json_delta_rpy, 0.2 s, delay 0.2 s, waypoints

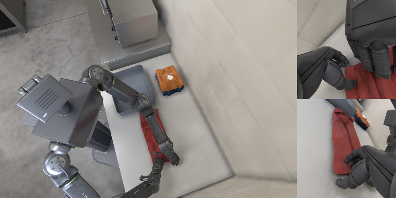R 471 -101 21, 4 9 -100, -2 100 9, 43, tips 13 11 105, 18 67 105, 3 67 105, -11 68 102, -23 69 92. L 557 -47 20, -1 14 -99, -74 67 10, 44, tips 13 -11 104, 18 -67 106, 4 -68 105, -11 -68 102, -23 -69 92. Base. Camera 485 -136 1208, -14 37 -92, 97 25 -5

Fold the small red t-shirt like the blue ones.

{"right": {"position": {"x": -0.1, "y": 0.0, "z": -6.9}, "rotation": {"roll": -0.2, "pitch": -0.2, "yaw": -0.5}, "thumb": {"thumb_x": 0.1, "thumb_y": -0.2, "thumb_z": 0.0}, "index": {"index_x": 0.0, "index_y": 0.2, "index_z": 0.0}, "middle": {"middle_x": 0.0, "middle_y": 0.1, "middle_z": 0.0}, "ring": {"ring_x": 0.0, "ring_y": 0.6, "ring_z": 0.0}, "little": {"little_x": 0.0, "little_y": -0.2, "little_z": 0.0}}, "left": {"position": {"x": 0.2, "y": 0.2, "z": -8.0}, "rotation": {"roll": 0.0, "pitch": -0.1, "yaw": 0.0}, "grip": 0.53, "thumb": {"thumb_x": 0.1, "thumb_y": 0.1, "thumb_z": 0.0}, "index": {"index_x": 0.0, "index_y": -0.2, "index_z": 0.0}, "middle": {"middle_x": 0.1, "middle_y": 0.5, "middle_z": 0.0}, "ring": {"ring_x": 0.0, "ring_y": -0.2, "ring_z": 0.0}, "little": {"little_x": 0.1, "little_y": 0.3, "little_z": -0.1}}, "base": {"forward": 0.0, "left": -0.1, "turn_left": 0.0}}
